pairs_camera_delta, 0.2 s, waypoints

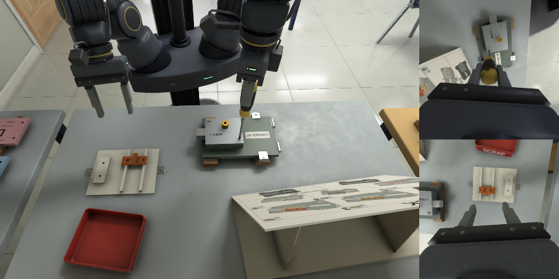R -231 -72 571, 8 84 54, -99 14 -8, 60. L 82 -98 499, -1 58 82, 25 -79 56, 33. Base. Camera 582, -2 -58 -82

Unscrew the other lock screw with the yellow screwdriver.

R: position x=+0 y=+0 z=+0 | L: position x=+0 y=+1 z=+3 rotation rx=-0.2 ry=-18.4 rz=-25.6 grip=-10 | base forward=+0 left=+0 turn_left=+0.0
